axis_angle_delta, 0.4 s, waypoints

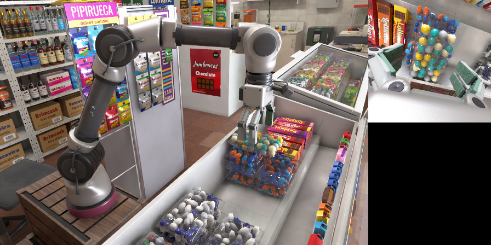R 502 -610 1180, 0 -1 -100, -100 0 0, 112. Camera -135 -838 1520, 73 55 -42, 58 -81 -6

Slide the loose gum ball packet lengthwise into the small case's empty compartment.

position: 0.0 0.0 -2.9; rotation: 0.79 0.61 -0.04 0.1; gripper: 7.3
